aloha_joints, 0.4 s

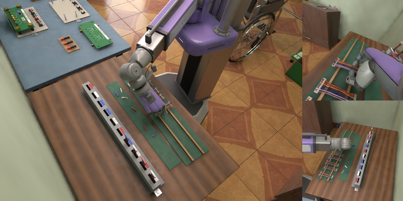R joints -33 81 71 42 -83 -64, 405 398 837, -35 -5 -94, -15 99 0, 0, tips 17 33 104, 18 61 104, 6 35 82, -9 30 74, -18 31 66. Torso joints 607. Base. Camera 703 803 1593, -30 -50 -81, -90 43 7
[-0.582, 1.413, 0.071, 0.732, -1.456, -1.119, 0.00, 0.017, 0.033, 0.104, 0.018, 0.061, 0.104, 0.006, 0.035, 0.082, -0.009, 0.030, 0.074, -0.018, 0.031, 0.066, 0.607, 0.000, 0.000, 0.000]

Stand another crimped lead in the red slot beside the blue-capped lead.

[-0.613, 1.532, 0.038, 0.612, -1.317, -1.208, 0.00, 0.018, 0.033, 0.104, 0.019, 0.060, 0.104, 0.006, 0.035, 0.082, -0.009, 0.030, 0.073, -0.017, 0.032, 0.067, 0.607, 0.000, 0.000, 0.000]
